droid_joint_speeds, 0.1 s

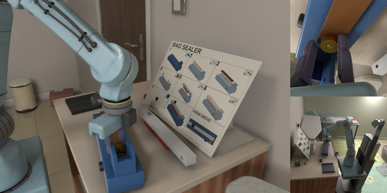R joints 25 14 -17 118 -10 58 1, 368 -252 76, -1 0 -100, 88 48 0, 32. Torso joints 414. Base. Camera 211 -688 398, 43 81 -40, 88 -48 -2

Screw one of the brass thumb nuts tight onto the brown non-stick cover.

[-0.02, 0.03, 0.01, -0.01, 0.01, -0.01, 0.03, 0.46, 0.001, 0.000, 0.000, 0.00]
